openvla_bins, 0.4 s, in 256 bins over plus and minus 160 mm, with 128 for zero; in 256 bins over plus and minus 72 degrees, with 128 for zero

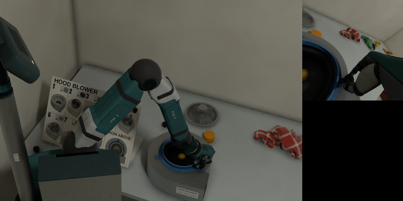R 203 254 1833, -4 73 68, 95 -18 24, 9, tips 15 29 124, 15 62 125, 7 44 63. Base. Camera 1569, 4 -73 -68

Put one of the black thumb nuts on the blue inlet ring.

128 131 131 128 128 128 0 127 122 130 127 134 130 128 129 128 128 128 128
